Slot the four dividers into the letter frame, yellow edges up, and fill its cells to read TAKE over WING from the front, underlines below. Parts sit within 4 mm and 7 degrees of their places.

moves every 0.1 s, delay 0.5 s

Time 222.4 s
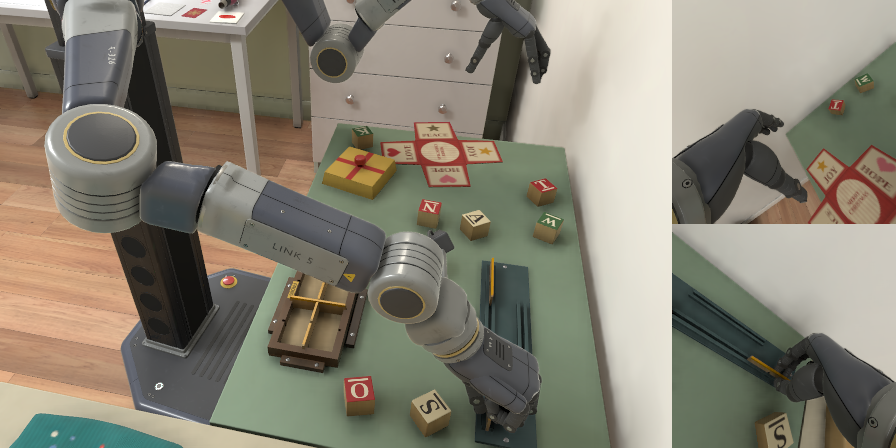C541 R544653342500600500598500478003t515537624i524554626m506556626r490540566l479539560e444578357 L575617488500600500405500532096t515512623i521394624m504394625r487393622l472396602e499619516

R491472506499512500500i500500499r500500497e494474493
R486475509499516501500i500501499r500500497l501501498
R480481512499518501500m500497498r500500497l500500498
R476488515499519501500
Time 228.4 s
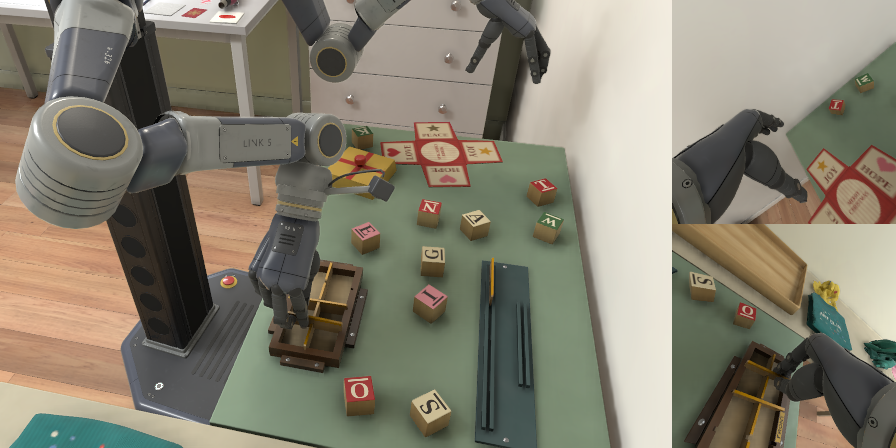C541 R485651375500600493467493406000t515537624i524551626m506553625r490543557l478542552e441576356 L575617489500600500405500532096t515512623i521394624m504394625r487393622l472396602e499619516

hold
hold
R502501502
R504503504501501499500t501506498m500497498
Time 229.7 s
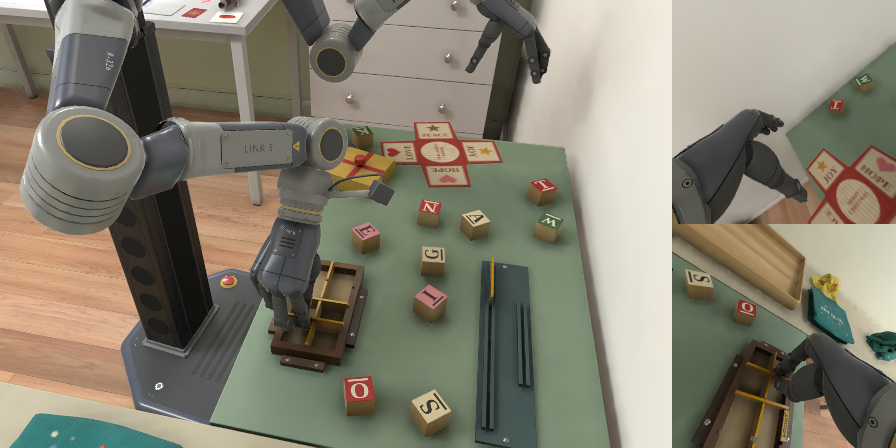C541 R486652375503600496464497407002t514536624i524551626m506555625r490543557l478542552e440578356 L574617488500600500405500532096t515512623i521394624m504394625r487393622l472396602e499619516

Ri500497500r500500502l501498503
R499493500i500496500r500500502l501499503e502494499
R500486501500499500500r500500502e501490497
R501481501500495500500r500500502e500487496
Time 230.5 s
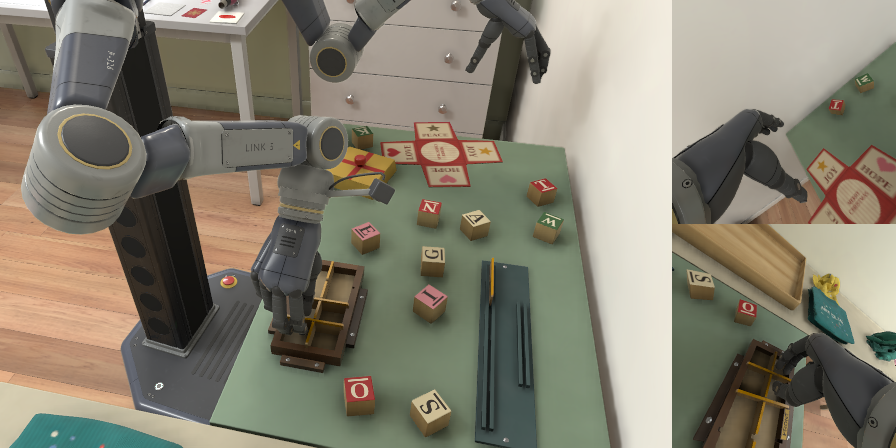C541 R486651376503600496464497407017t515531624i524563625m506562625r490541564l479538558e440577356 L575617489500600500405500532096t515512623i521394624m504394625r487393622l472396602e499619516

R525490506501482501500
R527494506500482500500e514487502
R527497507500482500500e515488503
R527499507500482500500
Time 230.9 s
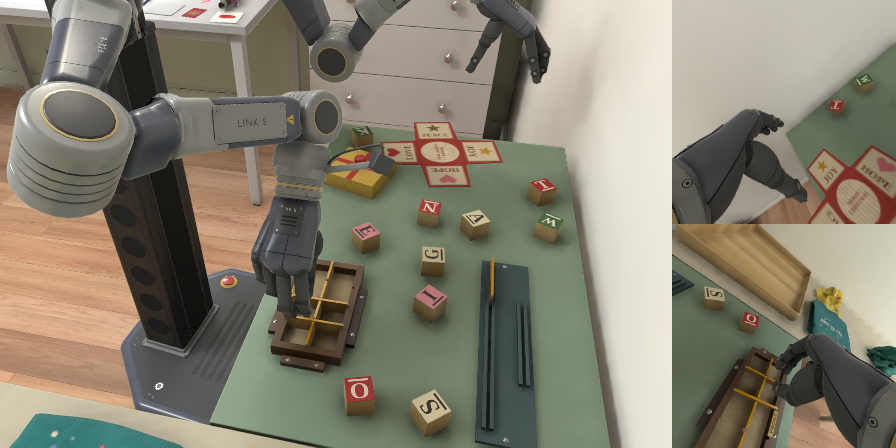C541 R489641376504600496480497402017t515531624i524562625m506562625r490541566l478539559e441568354 L574617488500600500405500532096t515512623i521394624m504394625r487393622l472396602e499619516

R527499507500483500500
R527499507500483500500
R527499507500482500500
R527499508500482500500e510492503
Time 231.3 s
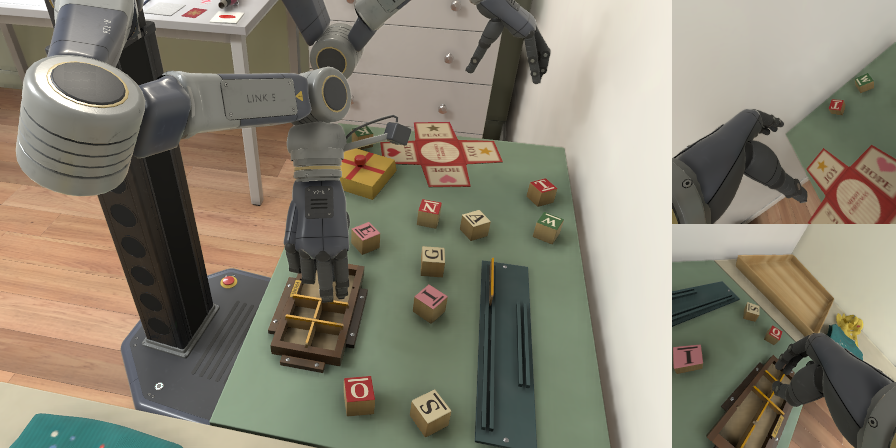C541 R501637379503600498507498400017t515531624i524562625m506562625r490541566l478539559e446562354 L575617488500600500405500532096t515512623i521394624m504394625r487393622l472396602e499619516

R527499507500482500500e509493503
R527499507500482500500e508496503
R527499507500483500500e508497503
R527499507500483500500e509497504
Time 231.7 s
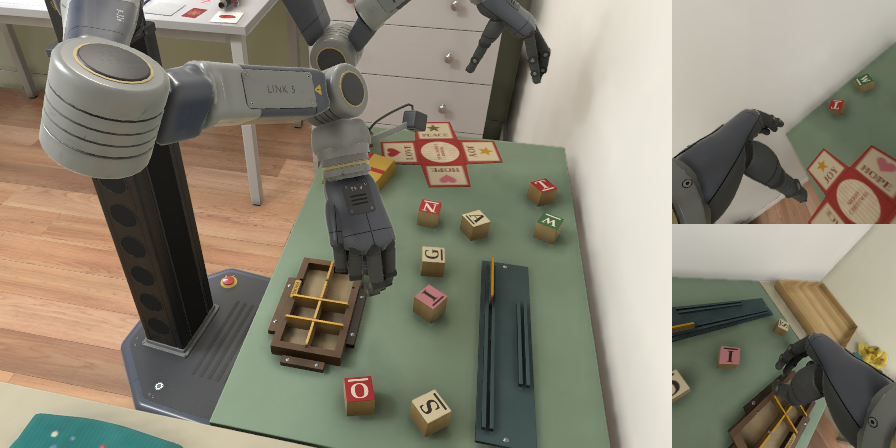C541 R511637381502600499530498405017t515531624i524562625m506562625r490541566l478539559e450561355 L575617489500600500405500532096t515512623i521394624m504394625r487393622l472396602e499619516

R527499507500482500500e509495504
R527499507500482500500e509495504
R527500507500483500500e510499505
R527500507500483500500e510500505
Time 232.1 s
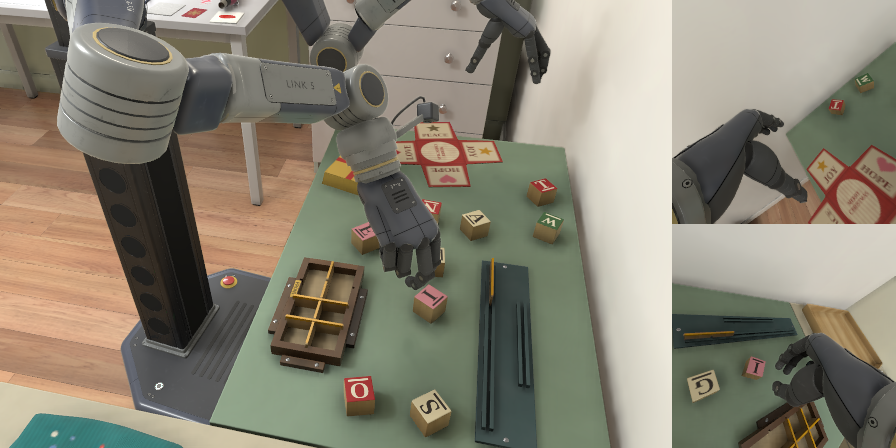C541 R524637384502600500555499417017t515531624i524562625m506562625r490541566l478539559e454558357 L575617489500600500405500532096t515512623i521394624m504394625r487393622l472396602e499619516

R526502508500482500500e511500506
R525505507500482500500e512503507
R524508506500483500500e512504507
R518512505500485500500
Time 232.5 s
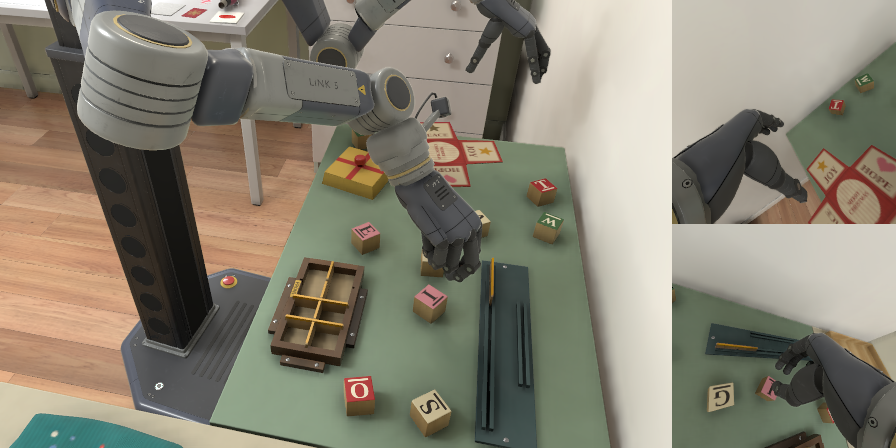C541 R536637386501600500576499435017t515531624i524562625m506562625r490541566l478539559e458556358 L575617489500600500405500532096t515512623i521394624m504394625r487393622l472396602e499619516

R512513503500487499500
R505512502500491499500
R500510501500495500500
R499506501
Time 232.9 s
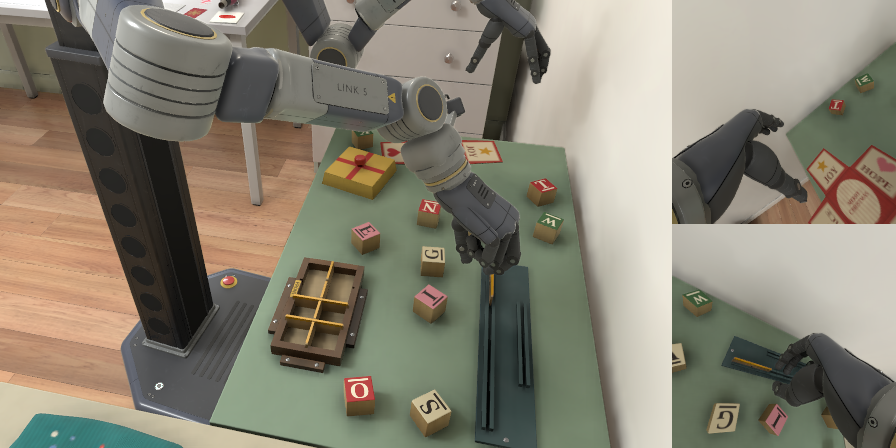C541 R549639389500600500590500457017t515531624i524562625m506562625r490541566l478539559e463556361 L575617489500600500405500532096t515512623i521394624m504394625r487393622l472396602e499619516

hold
hold
hold
R498505500
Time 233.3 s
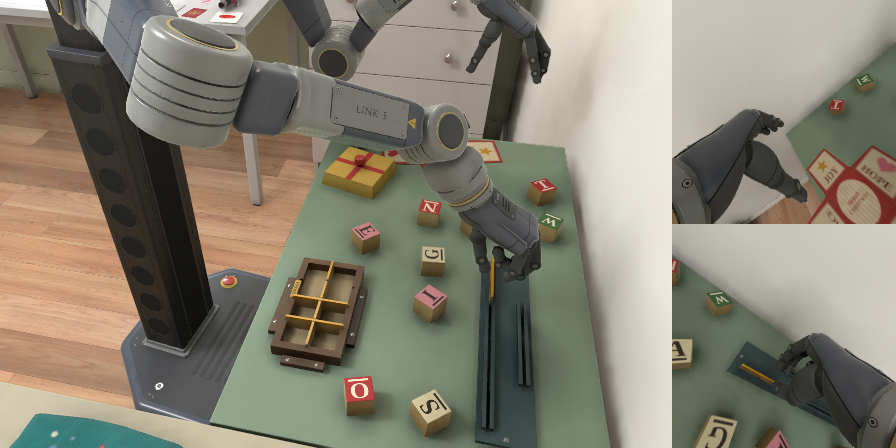C541 R555644390500600500597500476017t515531624i524562625m506562625r490541566l478539559e466559363 L575617489500600500405500532096t515512623i521394624m504394625r487393622l472396602e499620516

R498511500
R499513501e504509504
R499511501e504507504
R499509501e503506503
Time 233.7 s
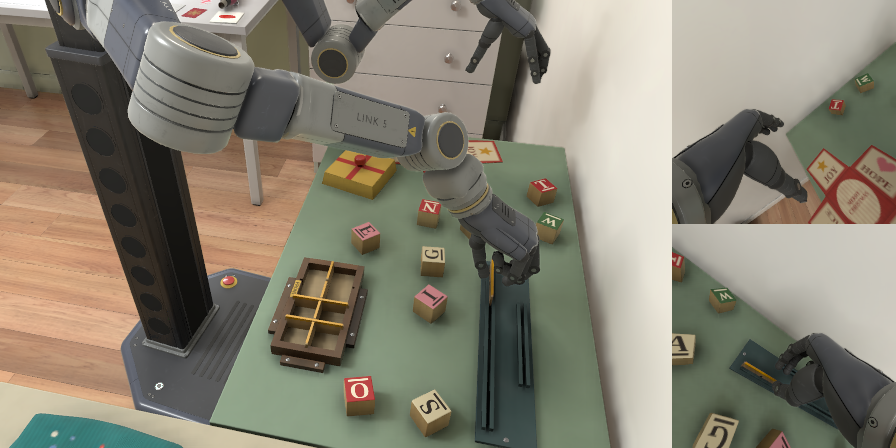C541 R555646391500600500597500477017t515531624i524562625m506562625r490541566l478539559e466561363 L575617489500600500405500532096t515512623i521394624m504394625r487393622l472396602e499620516

R499506501e502506502
R499502500e501503501
R499500500e502499501
Rt500504500i500495500m500497501e502499501
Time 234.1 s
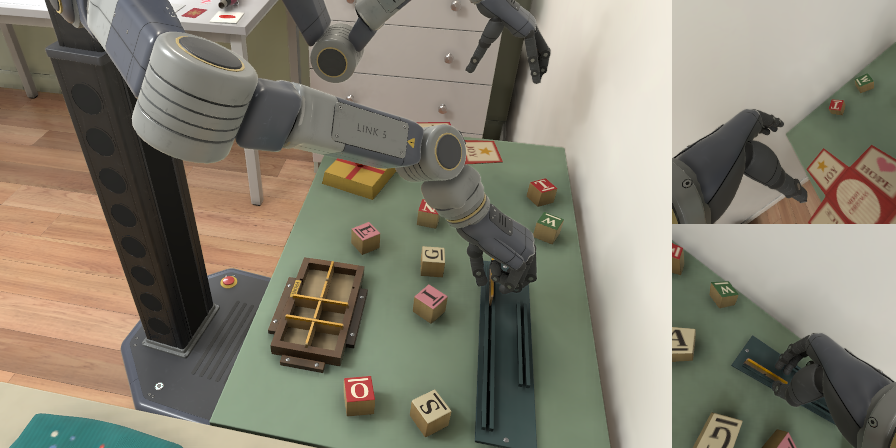C541 R555651390500600500597500477017t515531624i524562625m506562625r490541566l478539559e466564364 L575617489500600500405500532096t515512623i521394624m504394625r487393622l472396602e498619516

Rt500505500m500496501
Rt500505500i500494500m500495500
Rt500505500i500494500m500494500
Rt500504500i500494500m500494500
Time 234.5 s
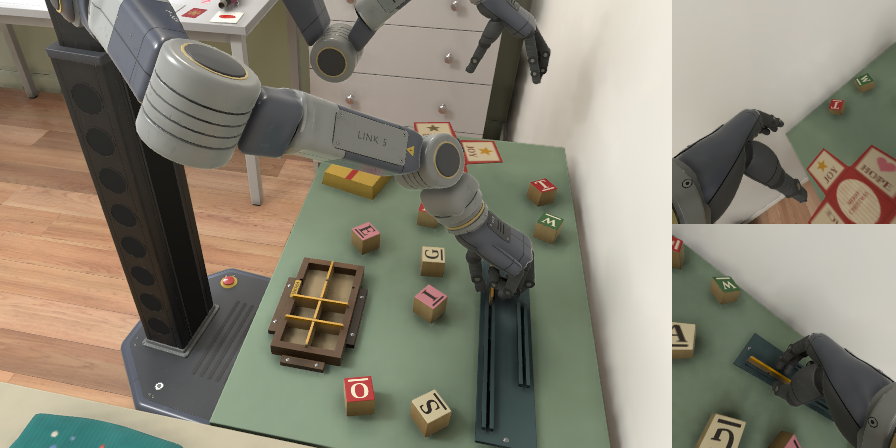C541 R555653390500600500597500477017t515531624i524562625m506562625r490541566l478539559e467565364 L575617489500600500405500532096t515512623i521394624m504394625r487393622l472396602e499619516

Rt500504500i500494500m500495500
R499498501i500498499m500499499
R498493501t500504498i499497498m500497498r500500499
R498486501t501508497i498495497m499496497r500500497l501501498
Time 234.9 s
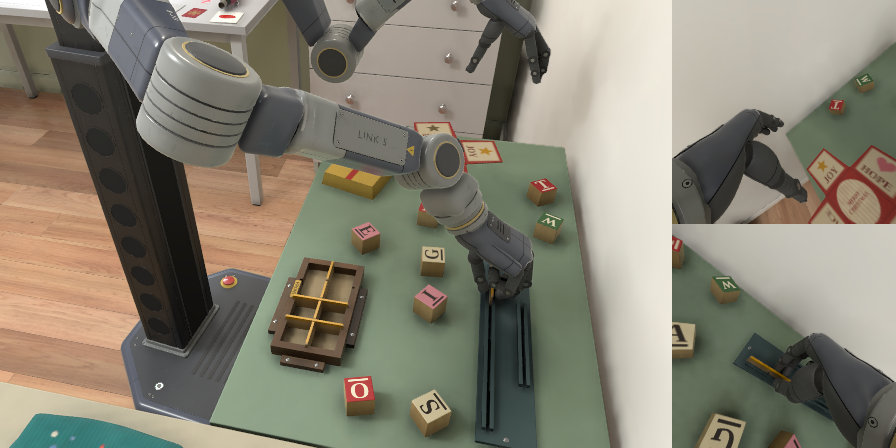C541 R555653390500600500597500477005t515536624i524556626m506557625r490541566l478539559e467565364 L575617489500600500405500532096t515512623i521394624m504394625r487393622l472396602e499619516

R498478500499497500500i499497498
R496474501499493500500t501509497i499498498m500498499r500500497l501501497
R492474501499488500500i500500499m500497499r500500497e491477493
R487477501499484500500i500500499l500500498e489475494
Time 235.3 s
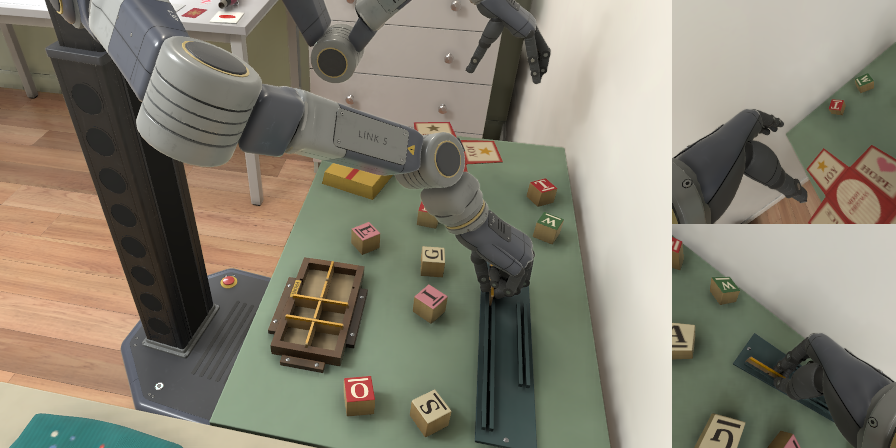C541 R555653391500600500597500477001t515538625i524552626m506554626r490541566l478539559e467564364 L575617489500600500405500532096t515512623i521394624m504394625r487393622l472396602e499619516

R482482501499482500500i500500499r500500497l500500498
R478487502499481500500
R475491501498481500500i500500499r500501497l500501498
R474495501498482500500
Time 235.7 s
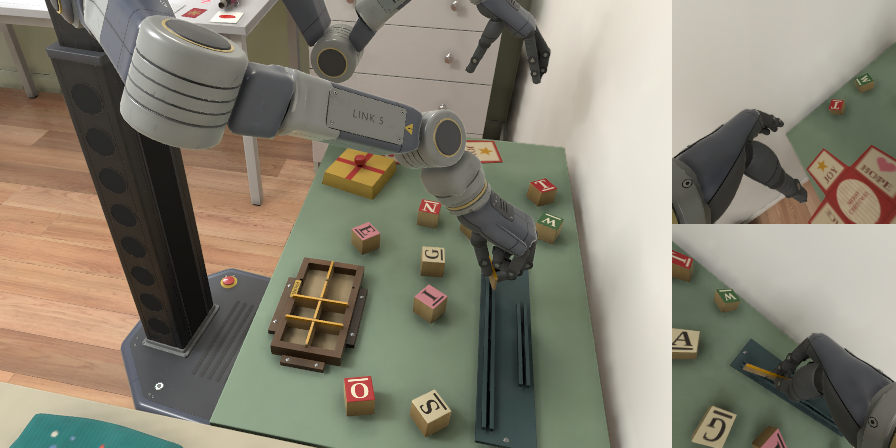C541 R554643390500600499599500484000t514538624i523550625m506553625r490541563l479540557e465559362 L575617489500600500405500532096t515512623i521394624m504394625r487393622l472396602e499620516

R473498502499482500500
R473499502499481500500i500501499m500496498r500501498l500501498e477507491
R473500502498481500500
R473500502498481499500
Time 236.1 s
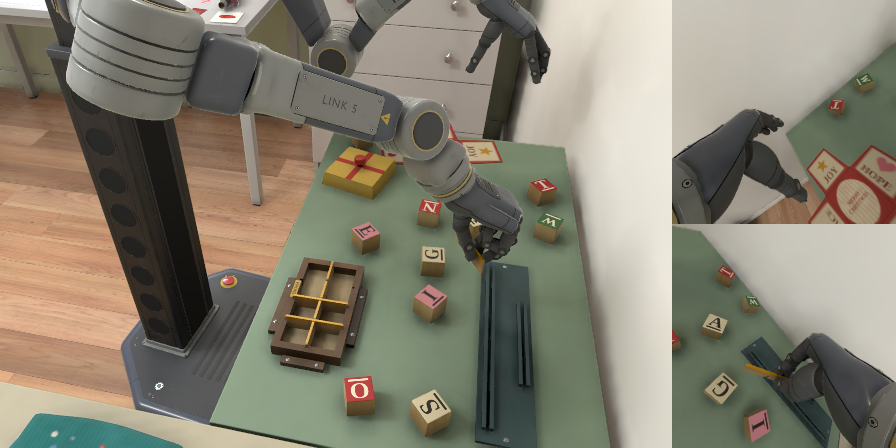C541 R546636391501600497599500512000t514538624i523550625m506553625r490541560l479540554e457550359 L575617489500600500405500532096t515512623i521394624m504394625r487393622l472396602e499620516

R473500502499481499500
R473499501498481499500
R473499501498481499500
R473500502499481500500e479512498
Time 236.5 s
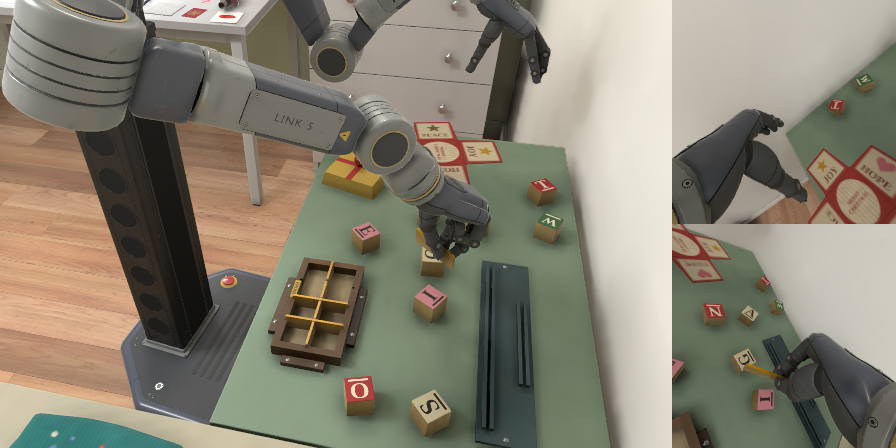C541 R533635391502600495591500542000t514538624i523550626m506553625r490542557l478541552e444551354 L575617488500600500405500532096t515512623i521394624m504394625r487393622l472396602e498619516

R474500502499482500500
R474499501498482499500
R473501501498481499500
R473504502499481499500
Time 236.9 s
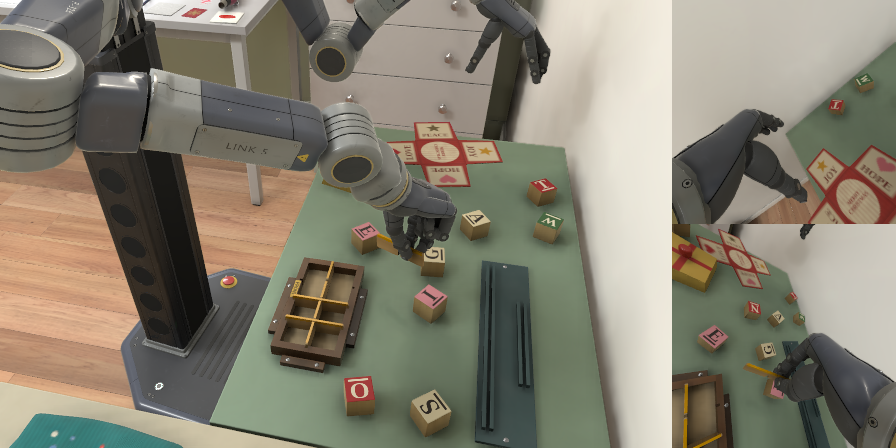C541 R522635392505600493578500563000t514538624i523550626m507553625r490542557l478541551e434557352 L574617488500600500405500532096t515512623i521394624m504394625r487393622l472396602e498619516

R475506501499481499500e488510502
R477509501499482499500e491508502
R482513501500484499500e496510502
R488515501500487499500
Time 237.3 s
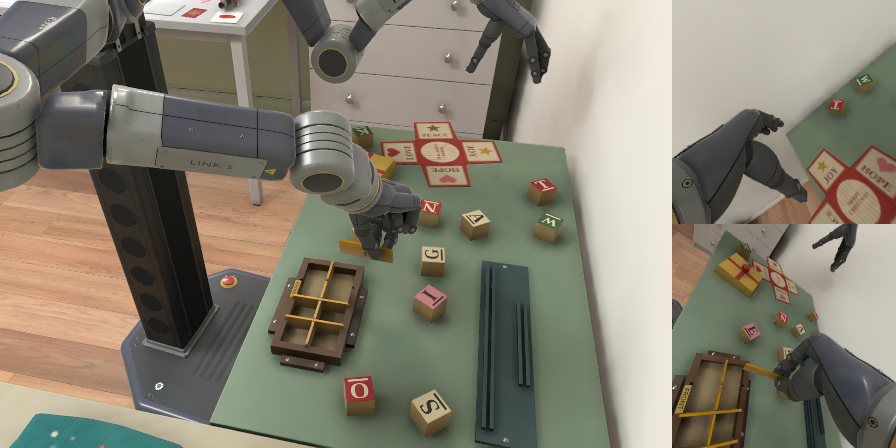C541 R511635392508599493557501582000t514538624i523550626m507553625r490542557l478541551e424562351 L575617488500600500405500532096t515512623i521394624m504394625r487393622l472396602e499620516

R493515501499492500500
R496514501499497500500
R499508501
R500503500500500500500
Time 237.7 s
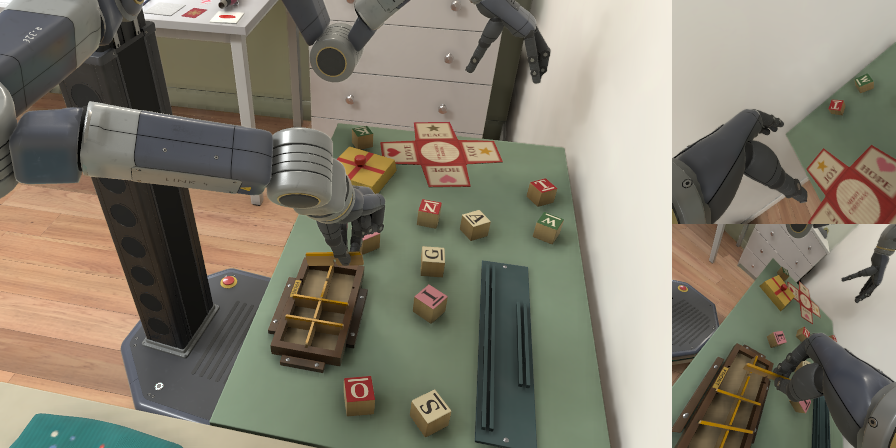C541 R500640393512599495530501595000t514538624i523550626m507553625r490542557l478541551e417568353 L574617488500600500405500532096t515512623i521394624m504394625r487393622l472396602e499619516

R499501501
R499500501t503508498i501501500m499495498
hold
hold
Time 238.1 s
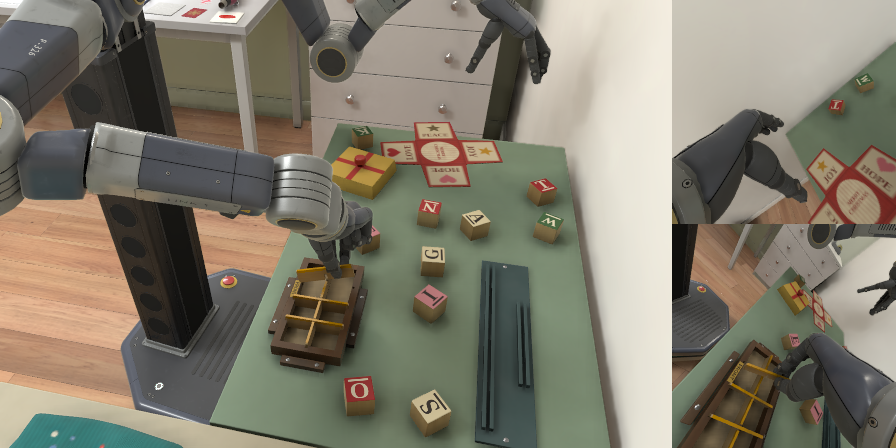C541 R498646393513599496523501597000t514538624i523550626m507553625r490542557l478541551e418571353 L575617488500600500405500532096t515512623i521394624m504394625r487393622l472396602e499619516

R500500502497505501500
R500501504495510502500
R499502505494511503500e508485497
R500502504494511503500e511484497
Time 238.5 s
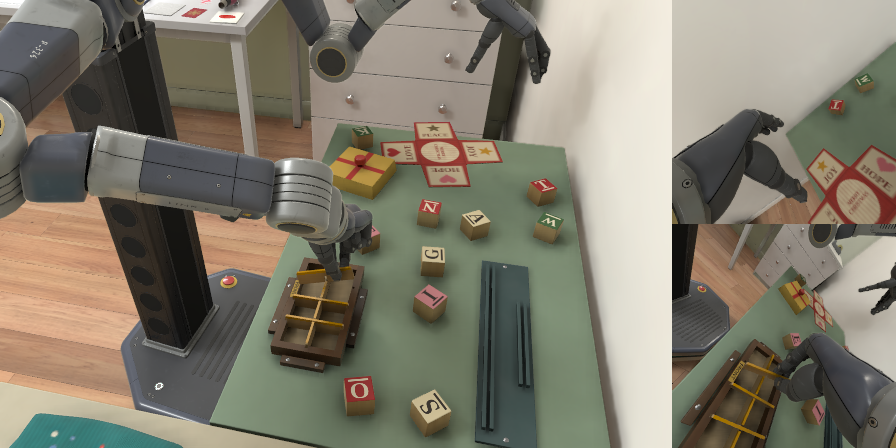C541 R498646393513599496523501597000t515537624i524550626m506553625r490542557l478541551e418572353 L575617488500600500405500532096t515512623i521394624m504394625r487393622l472396602e499619516

R501501502495507502500e510489498
R501501502497502501500
R501501501
R501501501
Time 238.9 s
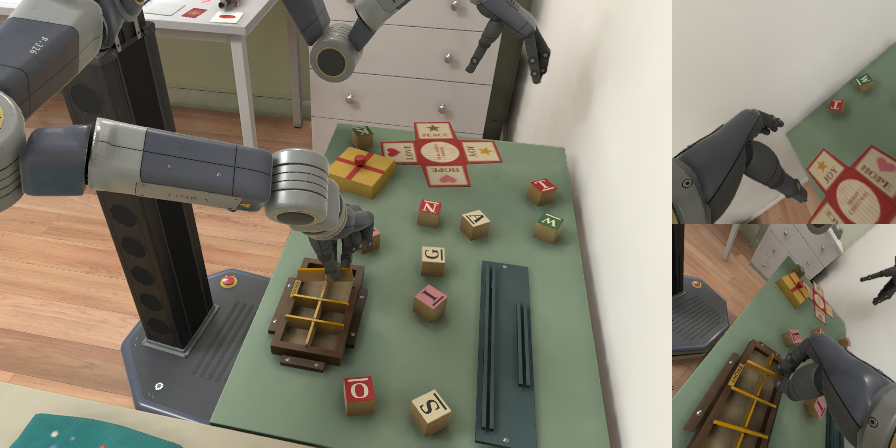C541 R498647393510599490532506595000t515537625i524551626m506552625r490542557l478541551e418570353 L574617488500600500405500532096t515512623i521394624m504394625r487393622l472396602e499619516

R501502501500500500500
R500502502500501501500
R500502503500501502500
R500502503501502502500
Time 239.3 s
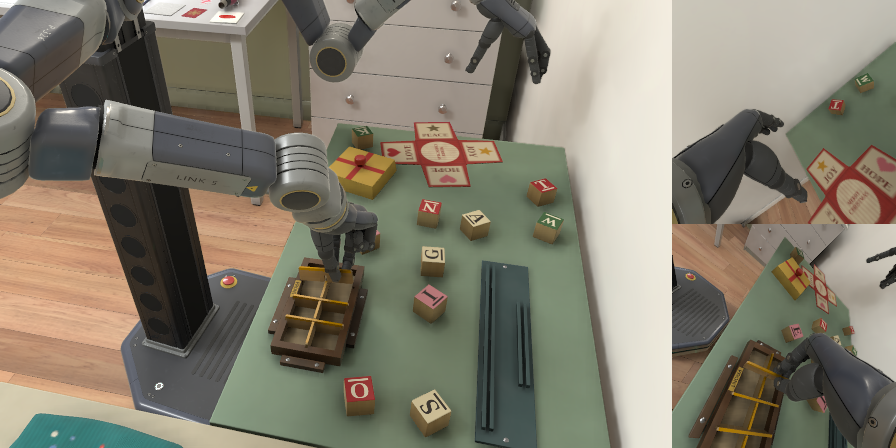C541 R499647394506598483539513591000t515537625i524551626m506552625r490542557l478541551e422565352 L575617488500600500405500532096t515512623i521394624m504394625r487393622l472396602e499619516

R500501502502503502500
R499500501502503501500
R499500499503503501500
R499501498504503503500
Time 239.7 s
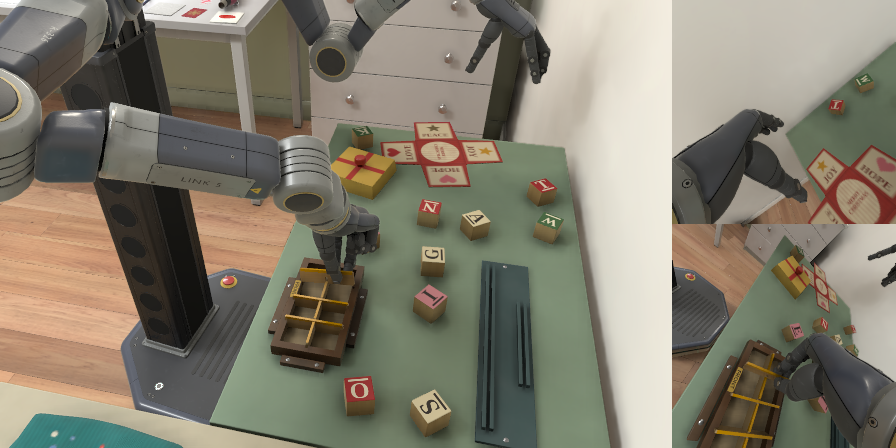C541 R499648394505599483540513591000t515537625i524550626m506553625r490542557l478541551e423565352 L574617488500600500405500532096t515512623i521394624m504394625r487393622l472396602e499619516

R499502498503501504500
R500502500503498505500
R500501502502495504500
R499501503502493502500e509501500
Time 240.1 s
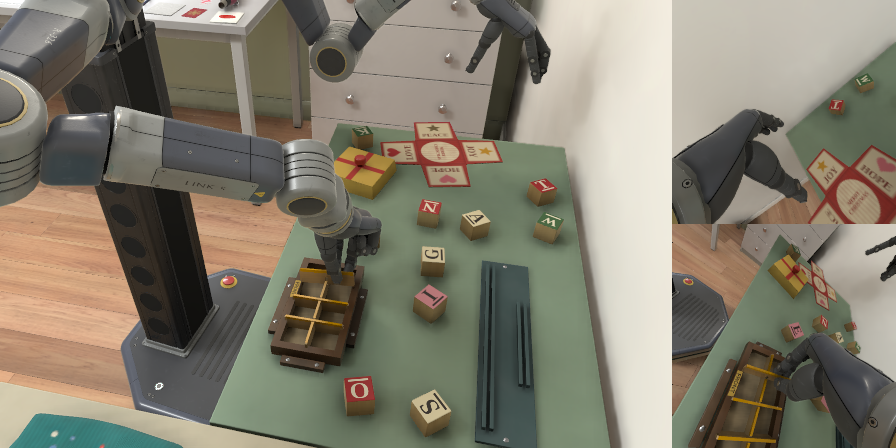C541 R499649394502599486543512590000t515537625i524550625m506553625r490542557l478541551e424566352 L575617488500600500405500532096t515512623i521394624m504394625r487393622l472396602e499619516

R499501503502493500500
R499500502503493499500
R499501501506496499500
R499501499508500498500
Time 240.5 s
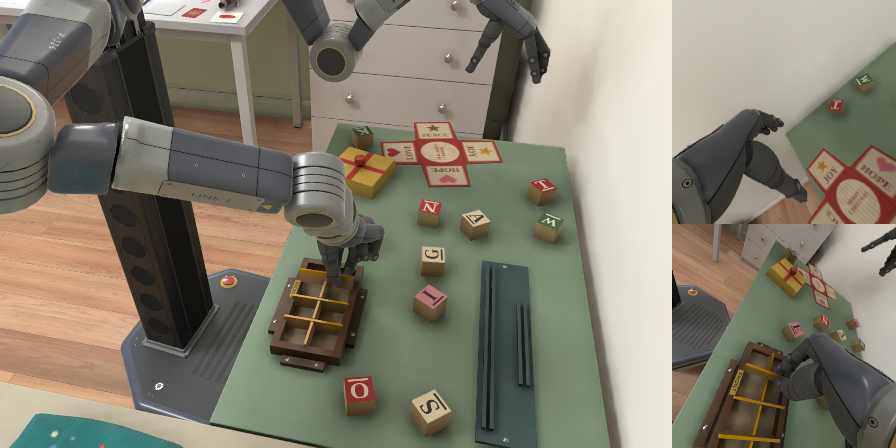C541 R499650394495600491541510590000t515537625i524550625m506553625r490542557l478541551e425568352 L574617488500600500405500532096t515512623i521394624m504394625r487393622l472396602e499619516

R499502498507503498500
R500504497505504499500t501509497m500497498
R501504498501503501500
R501505500498502502500
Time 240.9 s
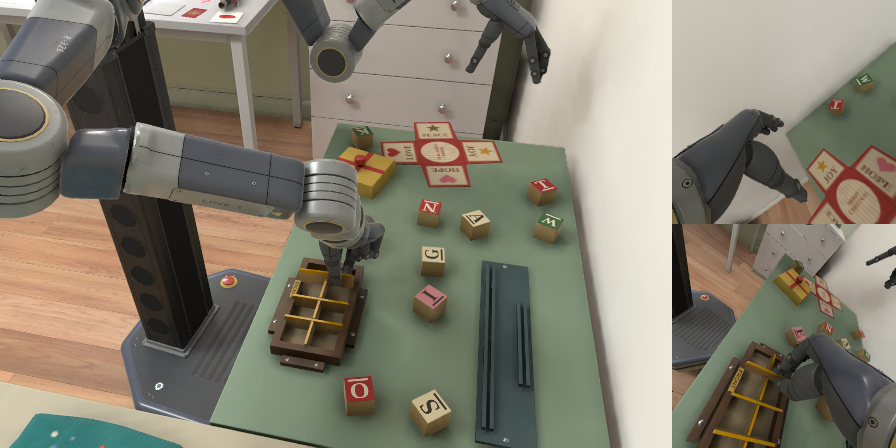C541 R499650394496600495532506594000t515537625i524550626m506552625r490542557l478541551e427569352 L575617488500600500405500532096t515512623i521394624m504394625r487393622l472396602e499619516

hold
hold
hold
R499499501
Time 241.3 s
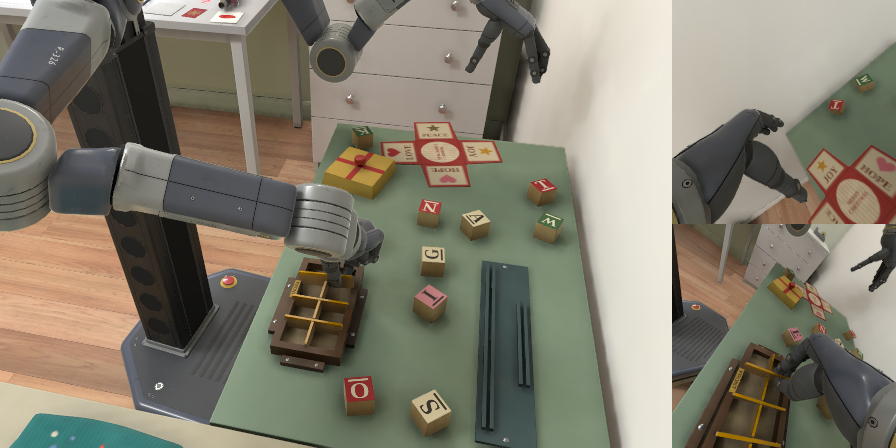C541 R499650393497600504536497593000t515538624i524550626m506553624r490542557l478541551e424575354 L574617489500600500405500532096t515512623i521394624m504394625r487393622l472396602e499619516

hold
hold
hold
hold
Ri500503501
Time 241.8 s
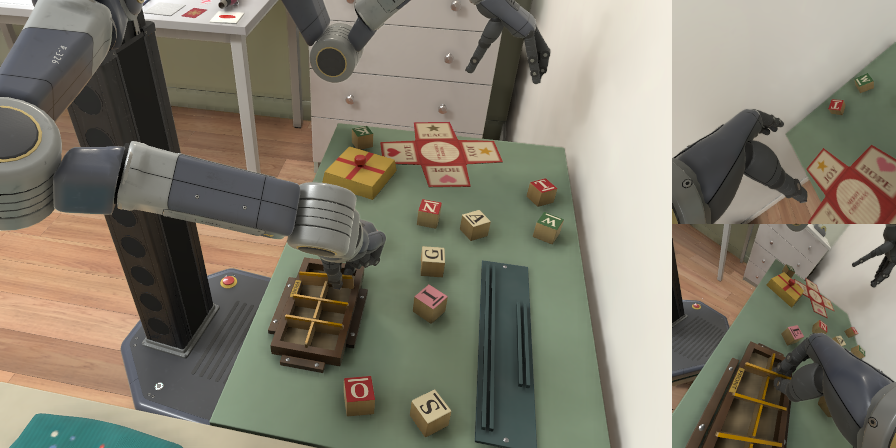C541 R499651393496600503537499593000t515537624i524550626m506553624r490542557l478541551e424574353 L574617489500600500405500532096t515512623i521394624m504394625r487393622l472396602e499619516

Rt500504499i500501500m500498499
Rt500499500m500500499
Rt500498500i500501500m500501500
Rt500497500i500503501m500503500
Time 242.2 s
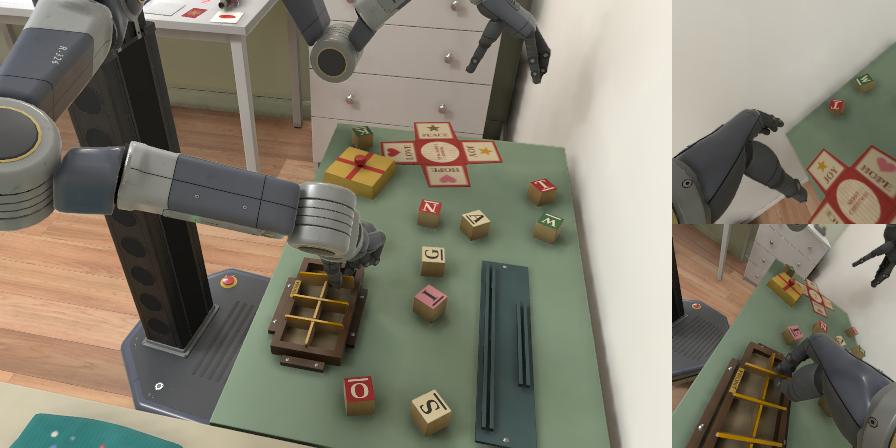C541 R499651393496600503537499593000t515537624i524550626m506553625r490542557l478541551e424574353 L575617488500600500405500532096t515512623i521394624m504394625r487393622l472396602e499619516

Rt501497500i501506501m500505501
Rt501494500i501513501m500507501r500499502l500499501
Rt500496500r500497503l501497503
Rt500499500i500511500m500504500r500499506l501498505
